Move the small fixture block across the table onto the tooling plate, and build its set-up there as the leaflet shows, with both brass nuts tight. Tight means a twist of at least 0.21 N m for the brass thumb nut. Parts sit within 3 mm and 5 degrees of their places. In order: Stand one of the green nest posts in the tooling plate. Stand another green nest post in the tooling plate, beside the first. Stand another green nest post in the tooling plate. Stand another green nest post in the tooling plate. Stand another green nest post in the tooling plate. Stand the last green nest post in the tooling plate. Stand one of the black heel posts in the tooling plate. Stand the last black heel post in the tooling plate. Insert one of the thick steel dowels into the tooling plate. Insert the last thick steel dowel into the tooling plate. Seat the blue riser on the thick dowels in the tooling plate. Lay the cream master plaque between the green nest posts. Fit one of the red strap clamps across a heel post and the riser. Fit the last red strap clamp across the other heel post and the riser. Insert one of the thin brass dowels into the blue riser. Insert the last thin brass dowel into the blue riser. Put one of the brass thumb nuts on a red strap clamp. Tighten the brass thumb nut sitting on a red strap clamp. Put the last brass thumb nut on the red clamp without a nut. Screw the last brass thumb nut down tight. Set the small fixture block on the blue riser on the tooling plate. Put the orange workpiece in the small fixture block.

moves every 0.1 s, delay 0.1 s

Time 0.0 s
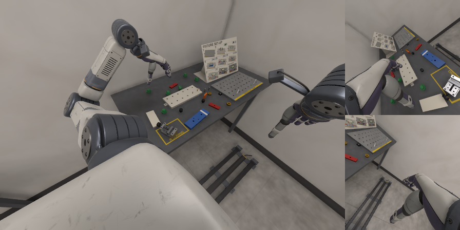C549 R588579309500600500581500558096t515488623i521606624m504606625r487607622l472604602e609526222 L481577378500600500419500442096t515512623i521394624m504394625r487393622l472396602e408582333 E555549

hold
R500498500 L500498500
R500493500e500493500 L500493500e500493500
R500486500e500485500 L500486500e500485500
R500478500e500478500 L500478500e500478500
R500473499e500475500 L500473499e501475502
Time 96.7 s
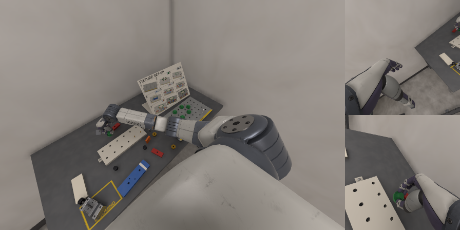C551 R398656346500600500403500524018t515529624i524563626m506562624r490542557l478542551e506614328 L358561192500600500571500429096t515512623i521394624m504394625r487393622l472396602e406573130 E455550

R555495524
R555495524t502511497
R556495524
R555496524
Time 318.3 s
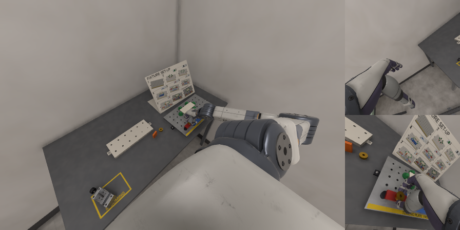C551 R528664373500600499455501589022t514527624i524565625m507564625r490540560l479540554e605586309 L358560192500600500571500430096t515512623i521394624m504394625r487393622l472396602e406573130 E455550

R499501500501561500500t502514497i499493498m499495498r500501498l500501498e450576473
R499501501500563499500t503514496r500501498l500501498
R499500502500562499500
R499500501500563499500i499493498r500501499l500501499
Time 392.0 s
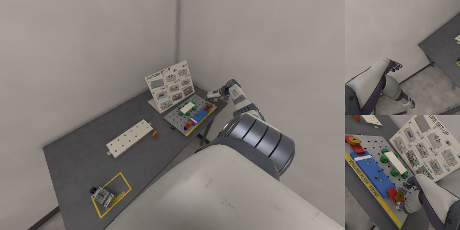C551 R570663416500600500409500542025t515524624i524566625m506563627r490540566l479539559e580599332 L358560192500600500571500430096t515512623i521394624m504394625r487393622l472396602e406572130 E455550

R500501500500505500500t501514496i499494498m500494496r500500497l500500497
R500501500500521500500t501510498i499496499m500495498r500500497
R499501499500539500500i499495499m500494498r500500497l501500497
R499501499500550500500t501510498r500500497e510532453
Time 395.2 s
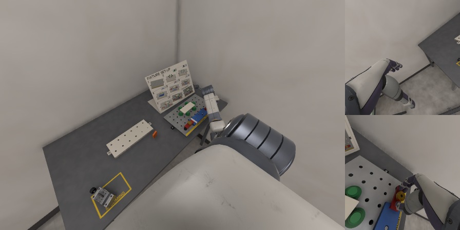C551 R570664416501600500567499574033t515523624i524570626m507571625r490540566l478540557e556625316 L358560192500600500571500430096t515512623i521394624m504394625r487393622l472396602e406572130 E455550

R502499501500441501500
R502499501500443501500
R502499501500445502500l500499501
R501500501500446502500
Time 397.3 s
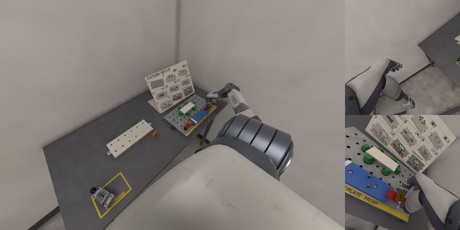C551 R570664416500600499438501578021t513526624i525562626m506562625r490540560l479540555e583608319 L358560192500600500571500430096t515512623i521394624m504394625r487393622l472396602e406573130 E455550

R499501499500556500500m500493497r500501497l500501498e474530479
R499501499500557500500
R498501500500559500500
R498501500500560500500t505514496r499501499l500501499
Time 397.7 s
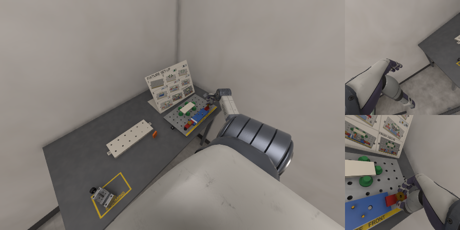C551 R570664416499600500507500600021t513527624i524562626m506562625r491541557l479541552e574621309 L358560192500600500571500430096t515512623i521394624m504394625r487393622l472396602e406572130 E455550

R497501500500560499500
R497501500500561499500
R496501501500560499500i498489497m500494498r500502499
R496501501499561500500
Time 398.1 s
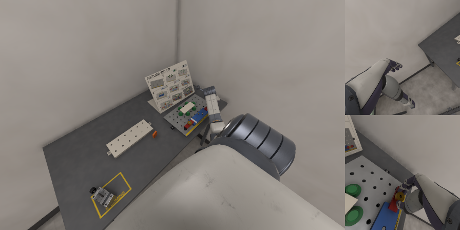C551 R570664416500600501570499571021t514526624i524562626m506562625r490542556l478542551e553626316 L358560192500600500571500430096t515512623i521394624m504394625r487393622l472396602e406572130 E455550

R496500502499561500500
R496500502499555500500
R496500503499547500500
R497501503500541500500t506514497
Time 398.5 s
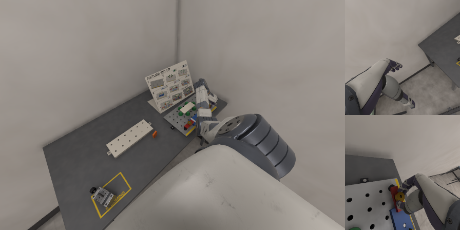C551 R570664416501600501599500490021t513526624i524562626m507562625r490543556l478542551e537615334 L358560192500600500571500430096t515512623i521394624m504394625r487393622l472396602e406572130 E455550

R497500503500530500500t503506499i499495499m500497499
Rt500499500i500501500m500499500
R497499503499502501500t500497500i500502500m500502500
R497499502499496501500t501495500i500504499m500503499
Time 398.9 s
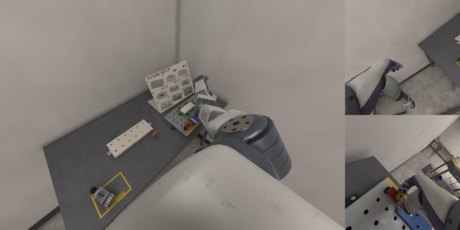C550 R570664416502600501587499451022t512526624i525564627m507564626r490543556l478542551e536601347 L358560192500600500571500430096t515512623i521394624m504394625r487393622l472396602e406573130 E455550

R498500502500485501500t501494500i500509499m500507499r500498502l500499502
R499500501500469500500t502498501i499508499r500499504l501498503
R499500499500456500500t502501500i499504499m500504499r500498507l501498505
R499500498499448500500i499499500m500501500l500499504
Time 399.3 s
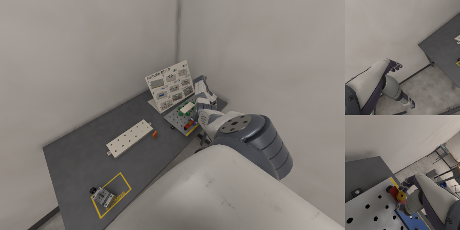C551 R570664416501600501595500469036t513521624i524572626m506571625r490542558l478541553e536608340 L358560192500600500571500430096t515512623i521394624m504394625r487393622l472396602e406572130 E455550

R500500499500444500500t501501500i500498500m500499500r500500504e529538450
R501500500500441500500r500500502l500500502
R501500500500441500500r500500502
R501500500500440500500l501500502
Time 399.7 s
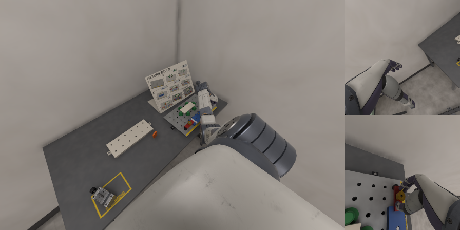C551 R570664416500600501591499541034t515523624i524571625m506572625r490541564l478540557e545624322 L358560192500600500571500430096t515512623i521394624m504394625r487393622l472396602e406572130 E455550

R501500500500440500500r500500502e554499470
R501499500500440501500r500499501
R501499500500441501500l500500501
R501499501500442501500
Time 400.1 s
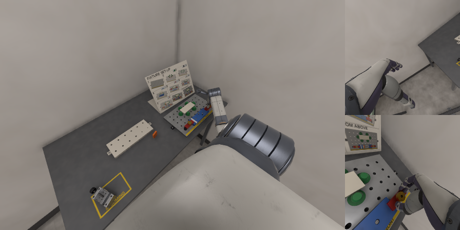C551 R570664416501600500534500594034t515523624i524571625m506571625r490541566l479539559e565625310 L358560192500600500571500430096t515512623i521394624m504394625r487393622l472396602e406572130 E455550

R501500501500443501500
R501500502500444502500e526469522
R502499502500446502500t500503500i500496500m500497500
R501499502500447502500t500505500i500495500m500495500
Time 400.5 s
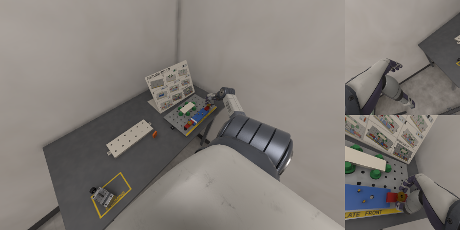C551 R570664415502600499459501591034t515523624i524571625m506571625r490540566l479539560e581614313 L358560192500600500571500430096t515512623i521394624m504394625r487393622l472396602e406573130 E455550

R501499502499448501500t500505500i500495500
R501498502500459501500t500504500i500495500m500495500
R501497502500478501500t499500500i500495500m500495500
Ri500494500m500495500
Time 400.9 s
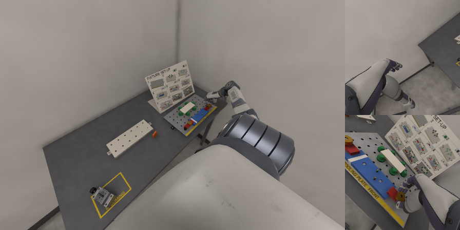C551 R570664416501600500411501546025t516525625i524565626m506566625r490540566l479539560e579602330 L358560192500600500571500430096t515512623i521394624m504394625r487393622l472396602e406572130 E455550

Ri500500499m500495500
Rt500509498i499497499m500499499
R501499500500500500500t501515497i499495498m500497498r500500498l500500498
Rr500500497l501500497
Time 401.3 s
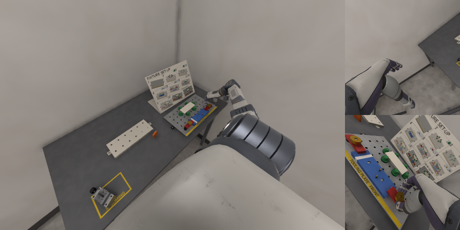C551 R570664416500600500408500540024t516524625i524564625m507563626r490540566l479539560e577600332 L358560192500600500571500430096t515512623i521394624m504394625r487393622l472396602e406572130 E455550

R500499500500503500500t500512497r500500497
R499500500500519500500i499494498m499495498r500500497l501501497
R499501500500538500500r500500497
R499501499500550500500t501513497r500500497l500500498e505537452
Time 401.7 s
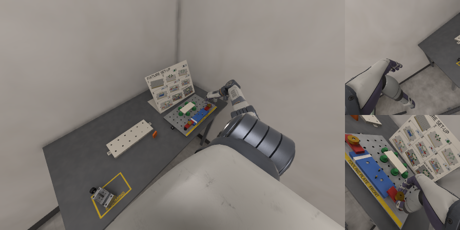C551 R570664416501600499412501547023t515526625i524563625m507563625r490540562l479540556e579602329 L358560192500600500571500430096t515512623i521394624m504394625r487393622l472396602e406572130 E455550

R500500499501554501500t503515497i499494499m500495498r500500497l500500498e493538457
R500500500501556501500t504516496i499493498m500493497l500500498
R499500500501555500500r500501498l500501498e478529475
R498501500500556500500r500501498l500501498
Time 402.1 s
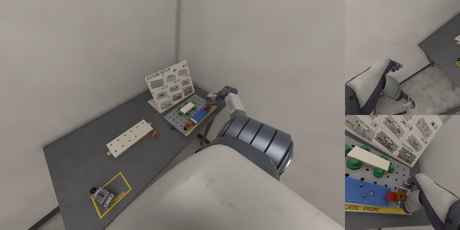C551 R570664416499600500463500593022t515527625i524563625m506564625r490540559l479540553e579615313 L358560192500600500571500430096t515512623i521394624m504394625r487393622l472396602e406573130 E455550

R498501500500557500500i498493498
R498500501500560499500
R497500501500561499500t504515496r499501499l500501499
R497500501500561499500
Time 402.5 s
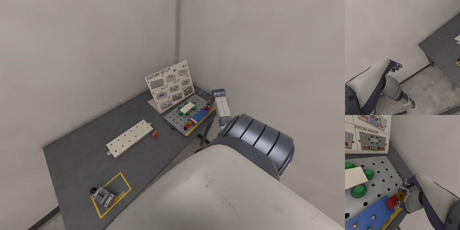C551 R570664416499600501528500596022t515527624i524563625m506564625r491541557l478541552e563625310 L358560192500600500571500430096t515512623i521394624m504394625r487393622l472396602e406573130 E455550

R497501501500561500500
R497500502499560500500r500502499
R497500502499560500500
R497500502499558499500
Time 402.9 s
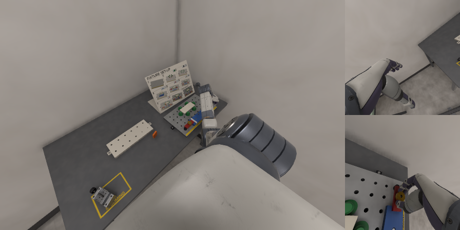C551 R570665416499600502593500536021t515527624i524563625m506564625r490542556l478542551e543624322 L358560192500600500571500430096t515512623i521394624m504394625r487393622l472396602e406573130 E455550

R497500502499551499500
R497500502499544500500
R498500502499535501500t503509498i499495499m500494498
R498499502499520501500t501502500i500499500m500498500
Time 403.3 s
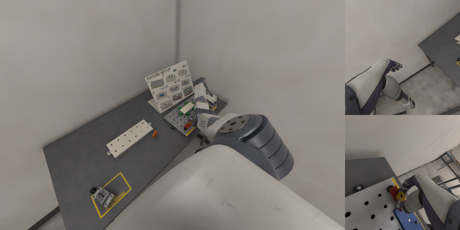C551 R570665416502600502595499467021t515528624i524563625m506565625r490543556l478542551e535609341 L358560192500600500571500430096t515512623i521394624m504394625r487393622l472396602e406573130 E455550

R497499502499506501500t500498500i500501500m500501500
R497499501499498500500t500496500i500503500m500502500
R497499501499491500500t500494500i500506499m500504499r500499501l500500501
R498500500499476500500t500496500i500506499m500503499r500498504l500498503
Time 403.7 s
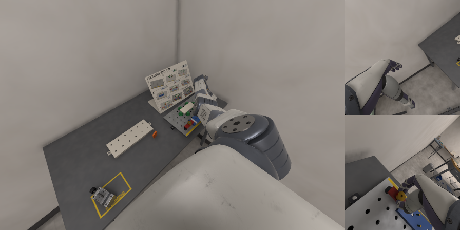C551 R570664416502600502588499452026t515526624i524566626m506568626r490543556l478542551e535601346 L358560192500600500571500430096t515512623i521394624m504394625r487393622l472396602e406573130 E455550

R499500499499462501500m500502499l501497504
R500501498499451500500i500501500r500499507l500499503
R501500499500446500500r500499505l500500502e522543450
R500500499500442500500m500499500r500500504l500500502
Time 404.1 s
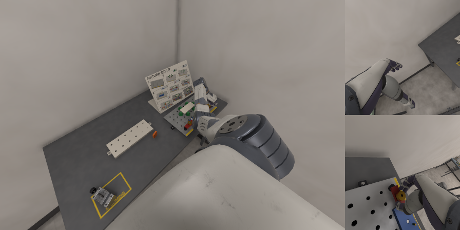C551 R570664416500600501600500494034t515523624i524571625m506572625r490541560l478540555e536615334 L358560192500600500571500430096t515512623i521394624m504394625r487393622l472396602e406573130 E455550

R500500499500441500500r500500502
R500500500500441500500r500500502l500500502
R501500500500440500500e553505467
R501499501500439500500l500500502
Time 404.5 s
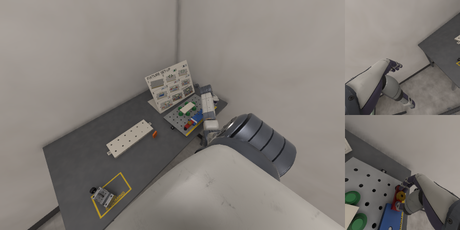C551 R569665416500600500575500566033t515523624i524571625m506571625r490540565l478540557e549627316 L358560192500600500571500430096t515512623i521394624m504394625r487393622l472396602e406573130 E455550

R501500500500439501500
R501500500500441502500l501500501
R502499501500443502500
R501499501500442501500l501499501e534469518
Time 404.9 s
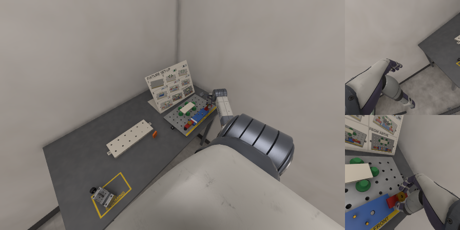C551 R569665416501600500504500600033t515523624i524571625m506571625r490540566l478540559e571622310 L358560192500600500571500430096t515512623i521394624m504394625r487393622l472396602e406573130 E455550

R502499502500443501500
R501500502500444501500t500504500i500496500m500496500
R501499502499447501500
R501499502499452501500t500504500i500496500m500495500
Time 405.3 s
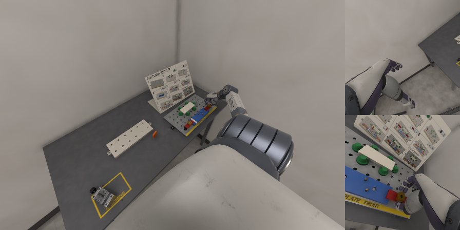C551 R570665416502600500434501575032t515523624i524570625m506570625r490540566l479539560e580610319 L358560192500600500571500430096t515512623i521394624m504394625r487393622l472396602e406573130 E455550

R501498501500468502500t500499500i500496500m500495500
Ri500496500m500495500
Ri500496500m500495500
Ri500496500m500495500
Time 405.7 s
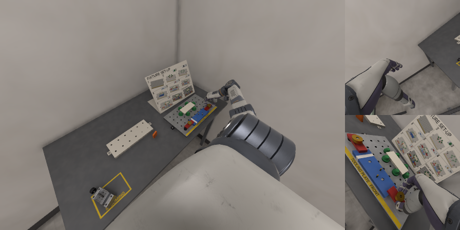C551 R570665416500600500407500538026t516523625i524565625m506563625r490540566l479539560e576600333 L358560192500600500571500430096t515512623i521394624m504394625r487393622l472396602e406573130 E455550

Rt499504500i499500500m500499500
R501499500t500510498i499498499m500497498r500500499l500500499
Rt501515497i499495498m500495497r500500497l500500497
Rt501515496i499493498m500493496l501500497
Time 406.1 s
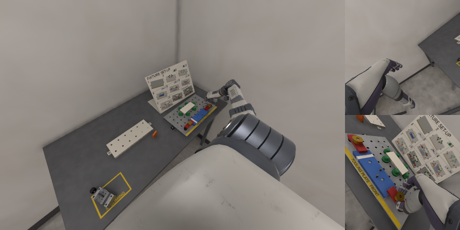C551 R570665416500600500407500538024t516525624i523564625m506563626r490540565l479539559e576600333 L358560192500600500571500430096t515512623i521394624m504394625r487393622l472396602e406573130 E455550

R500499500500503500500t501512497m500492497r500500497
R499500500500519499500t500510498i499494499m500493498r500500497l501501498
R499501500500537499500l500500498
R500500499500549500500m499494498r500500497l500500498e508537451
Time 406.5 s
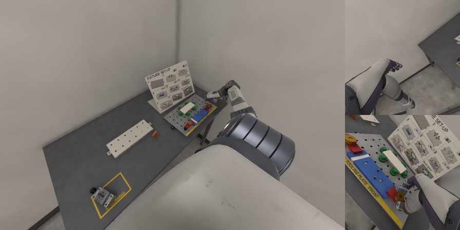C551 R570665416501600499414501552023t516525624i524563625m507562625r490540561l479540556e578602330 L358560192500600500571500430096t515512623i521394624m504394625r487393622l472396602e406573130 E455550

R500501499501553501500t501513497r500500497l500500498e493539456
R500501499501555501500t503515496i499494498m499492496l500501498
R499501499501557500500r500501498l500501498e475533472
R498501499500559500500
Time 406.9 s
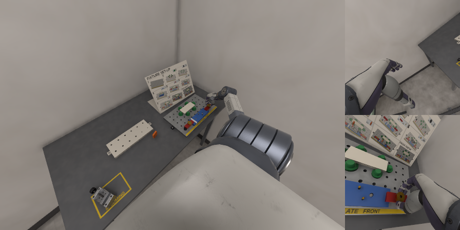C551 R570665416500600500468500595022t514525624i524563625m506562626r490540558l479540553e578616314 L358560192500600500571500430096t515512623i521394624m504394625r487393622l472396602e406572130 E455550

R498500500500560500500r500501498l500501499
R497500500500561500500i499493498r499501499l500501499
R497501500500561499500
R496500501500561499500
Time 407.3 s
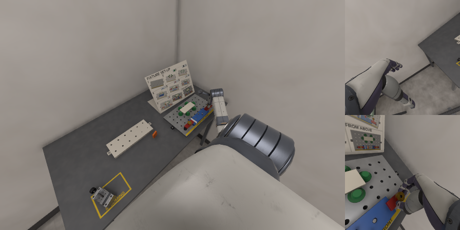C551 R570665416499600501546500589022t514526624i524563625m506563625r490541557l478541551e561626310 L358560192500600500571500430096t515512623i521394624m504394625r487393622l472396602e406572130 E455550

R496500501499562499500t504514497r500502499
R496500501499561500500
R496500502499562500500
R496500502500559499500
